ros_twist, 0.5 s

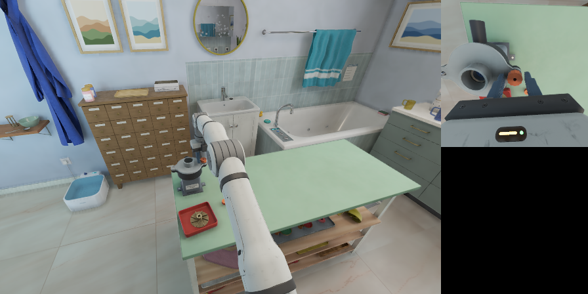R 795 54 998, 0 0 -100, 20 -98 0, 42. Camera 10 131 1598, 81 -18 -55, -21 -98 0

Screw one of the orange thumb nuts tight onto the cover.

twist: {linear: {x: -0.001, y: 0.000, z: -0.001}, angular: {x: 0.00, y: 0.00, z: 0.01}}
gripper: {position: 0.034}
